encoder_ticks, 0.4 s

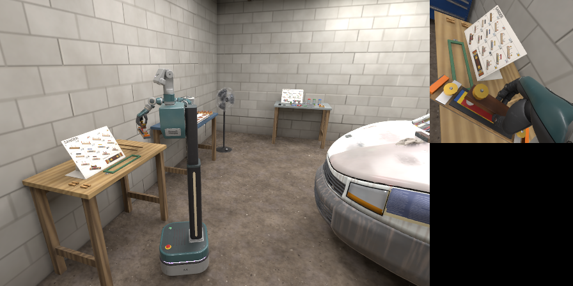R joints 88 118 -85 122 105 -58 -19, 331 -423 250, -1 1 -100, 94 35 0, 22, tips 15 27 124, 24 64 126, 6 64 125, -10 43 56, -22 42 51. Torso joints 784. Base. Camera -87 1595 768, -10 -94 -33, -99 11 0
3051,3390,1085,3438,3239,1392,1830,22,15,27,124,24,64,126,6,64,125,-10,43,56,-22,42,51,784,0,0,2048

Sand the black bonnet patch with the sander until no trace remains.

3052,3390,1089,3439,3240,1388,1832,7,19,58,112,21,46,119,5,49,119,-10,43,55,-21,41,52,785,-3,-4,2047
